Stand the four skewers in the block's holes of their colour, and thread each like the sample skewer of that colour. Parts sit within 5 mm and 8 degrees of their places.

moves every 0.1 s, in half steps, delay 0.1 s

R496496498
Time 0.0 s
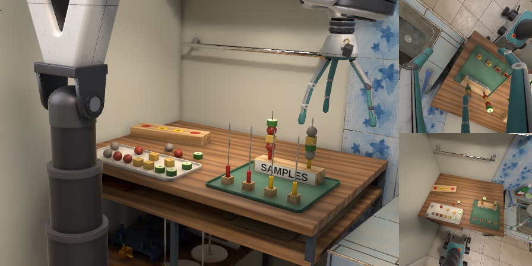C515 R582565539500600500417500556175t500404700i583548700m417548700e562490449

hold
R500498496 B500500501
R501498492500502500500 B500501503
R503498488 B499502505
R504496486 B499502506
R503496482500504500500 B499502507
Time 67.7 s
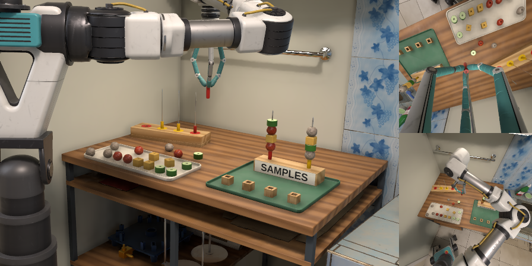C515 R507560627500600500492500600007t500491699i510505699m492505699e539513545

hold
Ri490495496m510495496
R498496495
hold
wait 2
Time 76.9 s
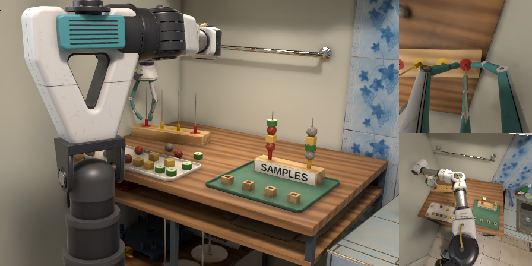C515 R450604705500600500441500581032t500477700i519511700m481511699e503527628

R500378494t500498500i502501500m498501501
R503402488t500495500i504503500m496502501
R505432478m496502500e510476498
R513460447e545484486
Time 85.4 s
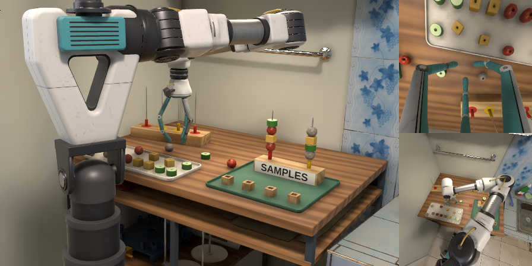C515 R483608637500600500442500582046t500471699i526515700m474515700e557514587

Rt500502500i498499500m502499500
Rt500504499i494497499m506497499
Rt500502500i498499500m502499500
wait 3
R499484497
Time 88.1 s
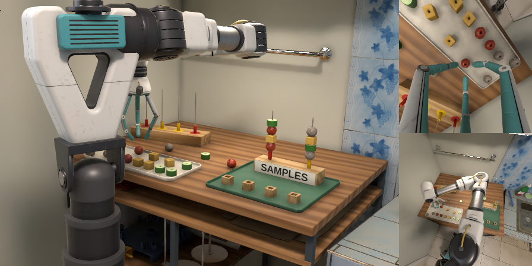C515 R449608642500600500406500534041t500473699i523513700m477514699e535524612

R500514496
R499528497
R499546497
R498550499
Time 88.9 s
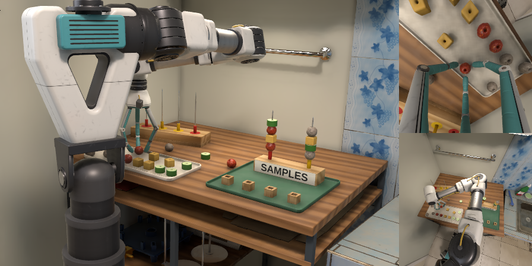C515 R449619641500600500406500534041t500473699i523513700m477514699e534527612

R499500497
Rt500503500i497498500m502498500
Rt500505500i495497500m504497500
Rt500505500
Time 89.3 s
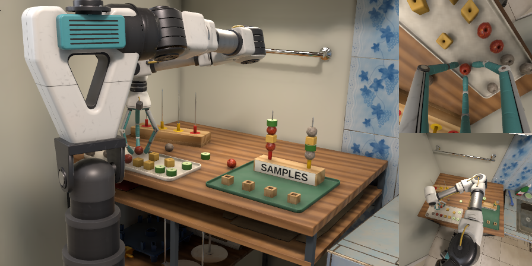C515 R449620641500600500406500534036t500476699i521512700m479512699e534527612

Rt500505500i496498500m504498500
Rt500502499i496498499m503498499
Rt500506498i491495497m509495497
Rt500507498i490494497m510495497
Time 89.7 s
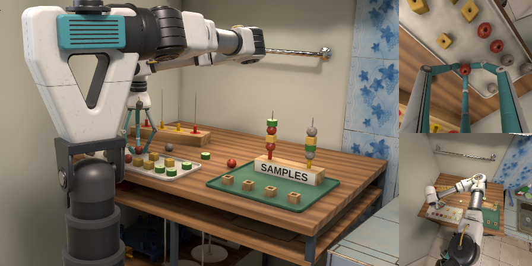C515 R449620641500600500406500534027t500480699i516510699m483509699e534527612

Rt500506499i493495498m507497498
Rt500507498i492495497m507496498
hold
Ri492494497
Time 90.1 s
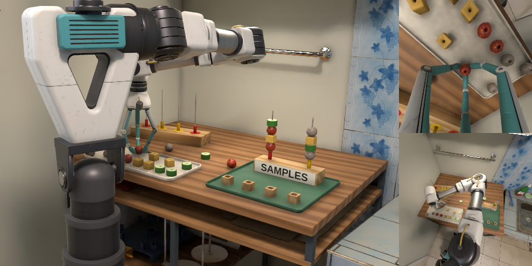C515 R449620641500600500406500534024t500481698i516510699m484509698e534527612

Rt500506499m507495498
R501494498
R500478500
R500456504
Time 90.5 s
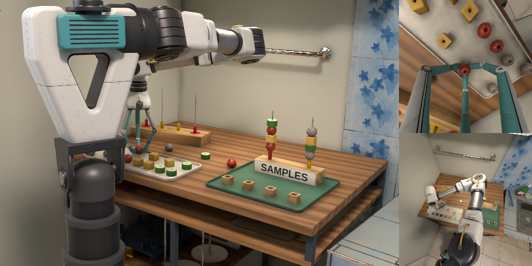C515 R449619642500600500406500534024t500481699i516509699m484509699e534527612

R498424521500502500500
R499402539500508500500
R499392560500516500500
R498394573500522500500
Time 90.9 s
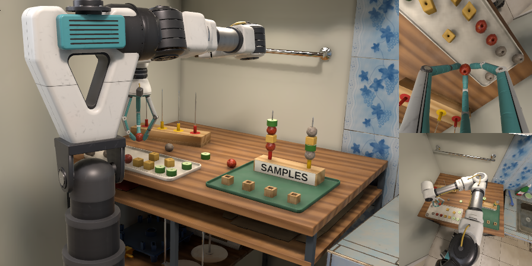C515 R449605648500600500408500538024t500481699i516509699m484509699e534524613

R498398584500528500500e474478520
R497404590500532500500e466476525
R499410597501536498500
R500418600501538498500
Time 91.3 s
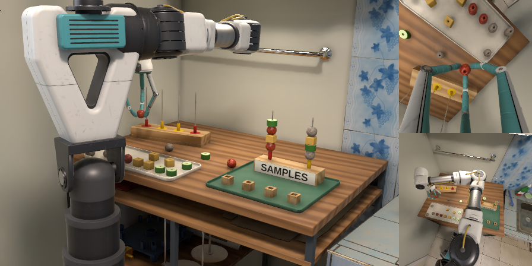C515 R449588663500600500416500554024t500481699i516509699m484509699e529520617

R498424603501538498500
R498430608500538500500
R497434611502536501500
R498442614503534499500i493494498
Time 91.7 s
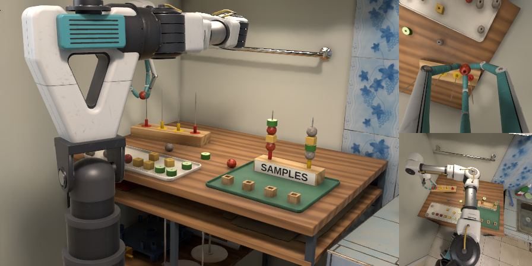C515 R449576682500600499430500572024t500481699i516509699m484509699e518517623

R497450611503528499500t500508497i492493497m508494497e416480534
R497460605503522499500t500509497i490492497m509493497e413480531
R498474582503514499500t500510497i489491496m510492496e427482524
R499486554503508499500
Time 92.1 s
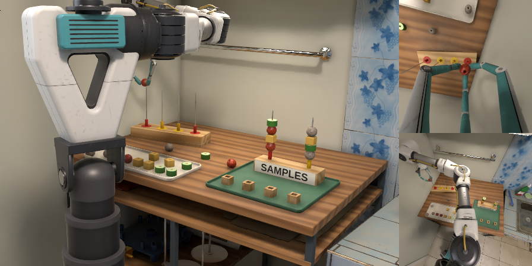C515 R449570699500600499441501581024t500481699i516509699m484508699e507515627

R502494527
R502494512t500506499i494494498m506495498
R501496503
Rt500507498
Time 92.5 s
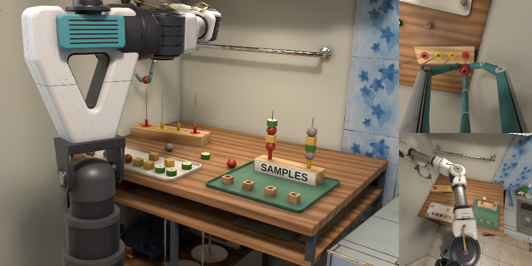C515 R449569705500600500443500582024t500480699i516508699m484508698e501513629

Rm506496498
hold
hold
hold
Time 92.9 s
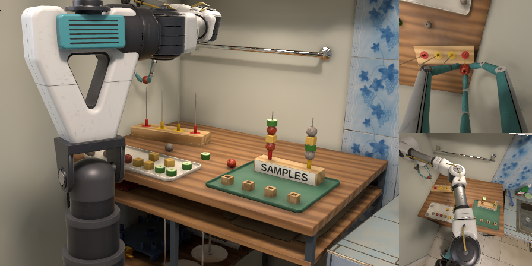C515 R449569705500600500443500582024t500480699i516509699m484508698e501513629

hold
R500496496
hold
R500496494
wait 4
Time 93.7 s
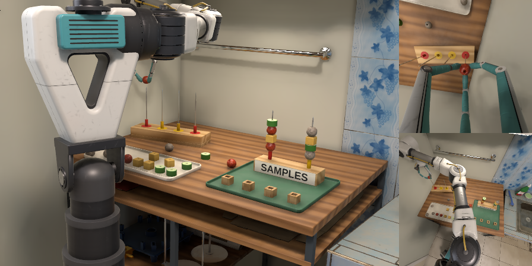C515 R449569705500600500443500582024t500480699i516509699m484508698e501513629

R500502500i493494497m505494498
R499508502
R499516502
R500520500
R499522497
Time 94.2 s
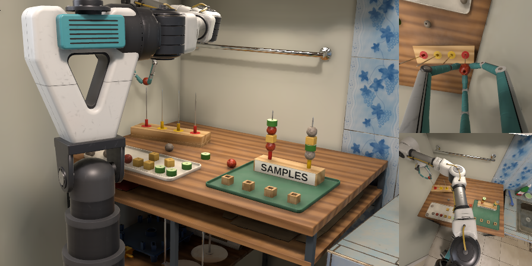C515 R449572706500600500443500582024t500480699i516508699m484508698e501514629

R500528496
R500546496
R500568496
R502588496
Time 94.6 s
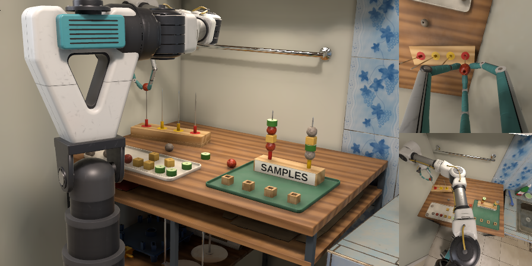C515 R449578705500600500443500582024t500480699i516508699m484508698e501516629

R499598497
R500602496e498538499
R500596496e493534501
R500576496
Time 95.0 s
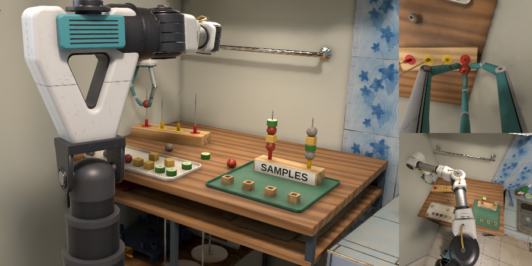C515 R449595705500600500443500582024t500480699i516508699m484508698e502523629

R500550496t500506499i496496499m505497499
R500526496t500502500i499498500m502499500
Rt500499500i501500500m499500500
Rt500499500i501501500m499500500
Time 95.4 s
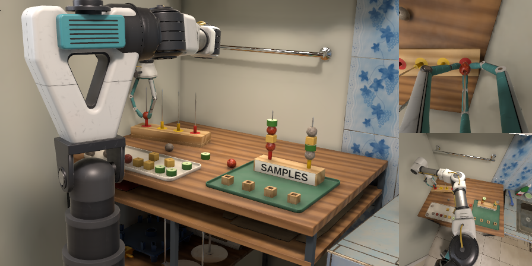C515 R449604705500600500443500582026t500479699i516509699m483508699e502526629

Rt500498499i501501499m498501499
Rt500498500i502501500m498501500
Rt500495500i506503500m495503500
Rm495503500
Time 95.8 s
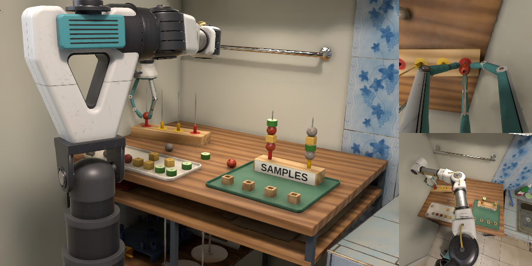C515 R449604705500600500443500582032t500476699i519511699m480510699e502526629

Ri504503500m496503500
Rm498502501
hold
hold
R499476497m500501500
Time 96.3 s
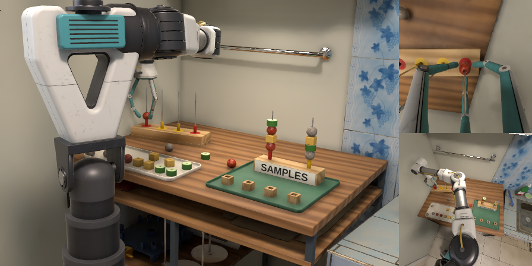C515 R449604705500600500443500582041t500473699i523513699m476513700e502526629

R499452497
R499416497
R500392496
R500388496
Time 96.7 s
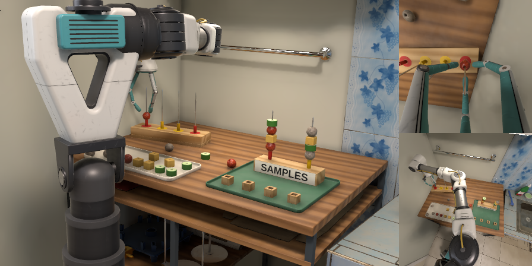C515 R449593706500600500443500582041t500473699i523513699m476514700e502523629

R499400491m501500500e494460504
R506428470t500504499i495497499m506496498
R516452446t500501500i499500500m501499500
R532474414t500503499i496497499m504497499
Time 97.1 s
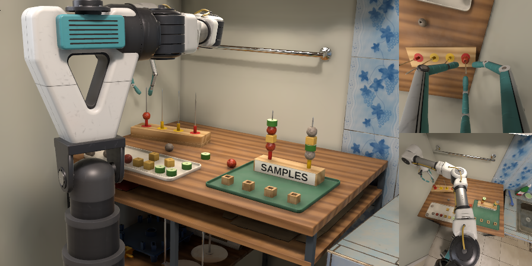C515 R450579702500600500443500582035t500475699i521512699m480512698e506517628

R543488392500502500500t500498501i502501501m497502501
R548502379498504499500
R548514375498506499500
R542524374497508501500
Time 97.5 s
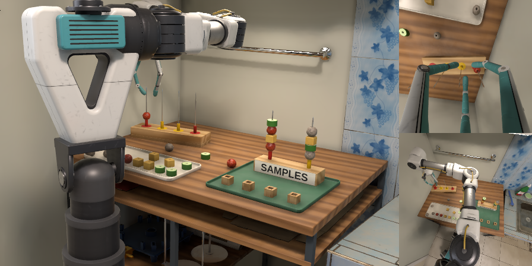C515 R458579683500600501444499583039t500474700i522513700m477513699e524518620

R535532374497510501500
R529540373497512501500
R524546376498512499500
R515550376498512499500
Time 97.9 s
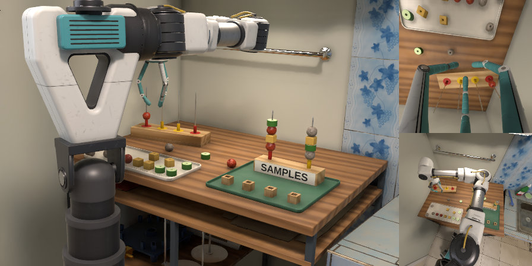C515 R463585665500600501449499586040t500473700i522513700m477513699e536519612

R510554378497512501500
R503560380497512501500
R498564384497510501500
R493566391500508500500
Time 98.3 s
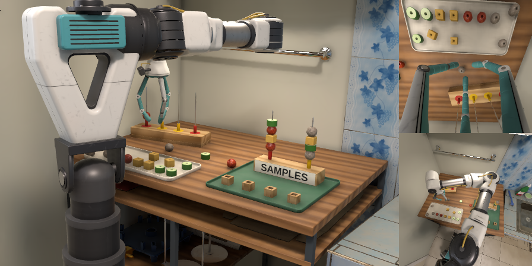C515 R464595644500600501455499589040t500473700i522513700m477513699e545519603

R493566402500506500500
R496554427
R499538452497502501500
R499520476
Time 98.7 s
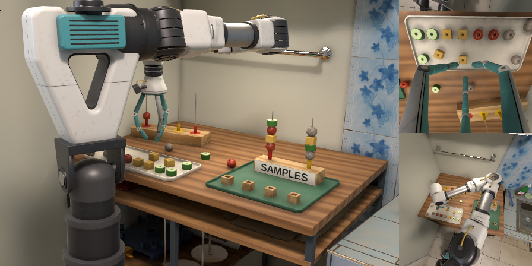C515 R463606629501600501458499591040t500473700i522513700m477513699e548519599

R499510487
hold
hold
hold
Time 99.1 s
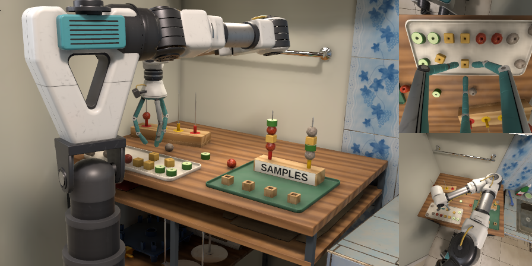C515 R463608627500600500458500591040t500473700i522513700m477513699e549519599

hold
hold
hold
R500498500
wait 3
R499512497
R502528496
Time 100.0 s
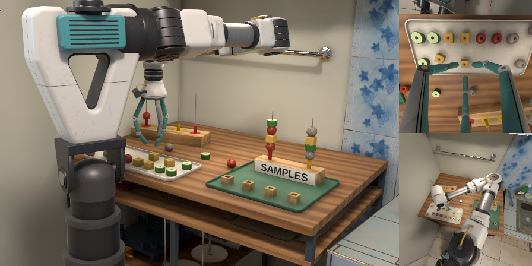C515 R463608627500600500458500591040t500473700i522513700m477513699e549519599

R502546496
R503552497
R502548496
R502536496
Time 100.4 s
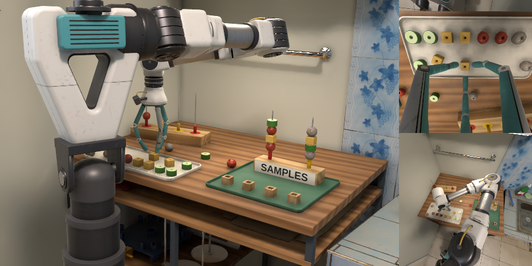C515 R463615627500600499458501591040t500473700i522513700m477513699e548521600

R499520497
hold
hold
R499498497t500503500i497499500m502499500
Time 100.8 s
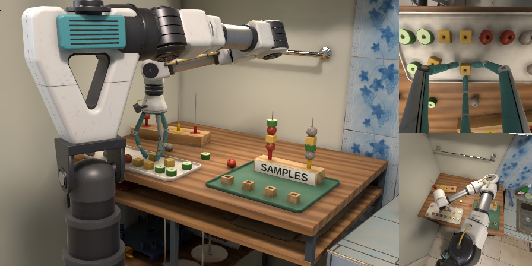C515 R464620627500600500458500591040t500473700i522513700m477513699e547522600

Rt500505500i495497500m504498500
Rt500505500
Rt500505500i495497500m504498500
Rt500501500i499500500m504498500
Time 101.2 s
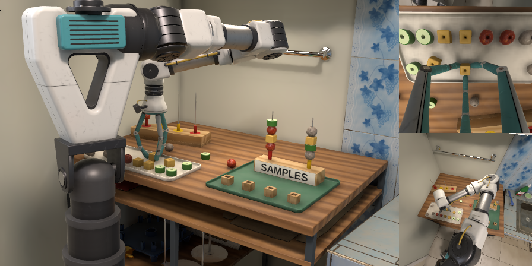C515 R464620627500600500458500591030t500478700i518511700m481511699e547522600

Rm504498500
Rm504497500
Rm504497500
Rm504497500
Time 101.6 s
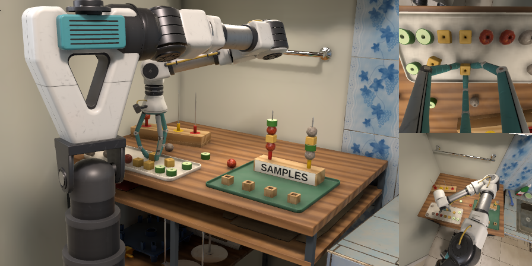C515 R464620627500600500458500591027t500478700i518511700m485508700e547522600

Rt500503499i497497499m502499499
Rt500507498i491494497m505497498
Rt500509497i489493496m507496497
hold
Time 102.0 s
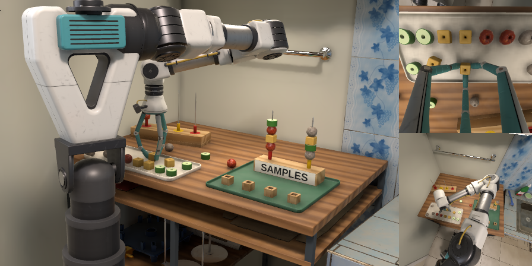C515 R464620627500600500458500591023t500480699i516511699m487507699e547522600

Ri491493497m508496497
Ri491492496
hold
Rt500508498i490491496m508495497
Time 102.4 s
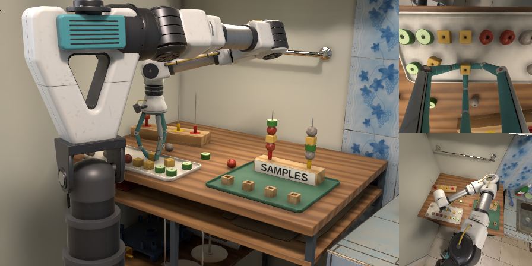C515 R464620627500600500458500591022t500480699i516511699m488507699e547522600

hold
R499494497i489491496m509495497
R499478502t500509498
R497454507
R493426527m509495497
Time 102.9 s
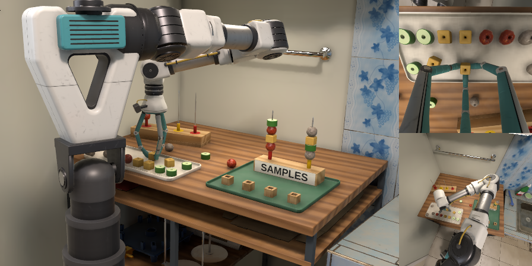C515 R464619627500600500458500591022t500480699i516510699m488507698e548522600

R489404547500498500500i488491496
R486396570500496500500t500510497
R483398582500494500500i488490495m510495496e478490526
R481406592501492498500e468490534
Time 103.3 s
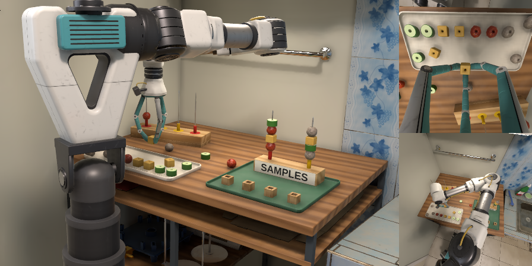C515 R462605634500600500457500591022t500480699i516510699m488507699e547520601

R478414599501490498500i487489495m510494496
R478420606501488498500
R479426608500488500500
R478430610500488500500
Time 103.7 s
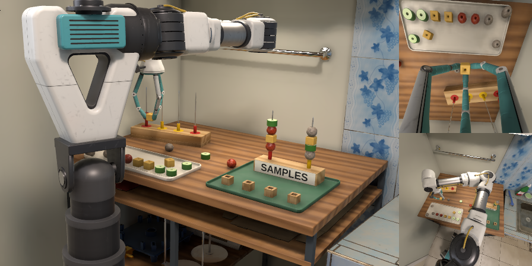C515 R459590651500600500453500588022t500481699i516510699m489507698e540519608

R479434613500488500500
R477438616503488499500
R477444616503488499500e421488549
R475448617503490499500e413488548
